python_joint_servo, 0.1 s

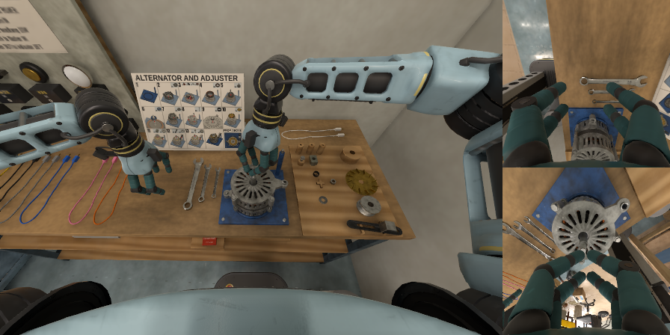R joints 109 24 -103 101 -61 76 22, 395 -6 203, -18 16 -97, -66 -75 0, 2, tips 18 -10 130, 19 9 130, -19 8 131, -19 -8 131. L joints 108 73 -108 128 -86 86 54, 379 261 163, 0 0 -100, 100 0 0, 55, tips 19 35 132, 19 -36 131, -19 -35 131, -19 35 131. Torso joints 740. Base. Head 0 54. Camera 126 2 577, 58 0 -81, 0 -100 0
right.servo_j([1.898, 0.427, -1.803, 1.761, -1.070, 1.330, 0.387])
right.gripper.move(0.002)
right.move_thumb(0.018, -0.010, 0.130)
right.move_index(0.019, 0.009, 0.130)
right.move_middle(-0.019, 0.008, 0.131)
right.move_ring(-0.019, -0.008, 0.131)
left.servo_j([1.889, 1.267, -1.879, 2.233, -1.505, 1.506, 0.946])
left.gripper.move(0.055)
left.move_thumb(0.019, 0.035, 0.132)
left.move_index(0.019, -0.036, 0.131)
left.move_middle(-0.019, -0.035, 0.131)
left.move_ring(-0.019, 0.035, 0.131)
torso.move(0.740)
base.move(0.000, 0.000, 0.000)
head.move(0.001, 0.950)

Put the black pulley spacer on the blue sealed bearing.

right.servo_j([1.948, 0.600, -1.873, 1.812, -1.089, 1.306, 0.526])
right.gripper.move(0.032)
right.move_thumb(0.018, -0.024, 0.131)
right.move_index(0.019, 0.024, 0.131)
right.move_middle(-0.019, 0.023, 0.131)
right.move_ring(-0.019, -0.023, 0.131)
left.servo_j([1.890, 1.265, -1.878, 2.234, -1.504, 1.507, 0.948])
left.move_thumb(0.019, 0.036, 0.131)
left.move_index(0.019, -0.035, 0.131)
left.move_ring(-0.019, 0.034, 0.131)
head.move(0.000, 0.950)
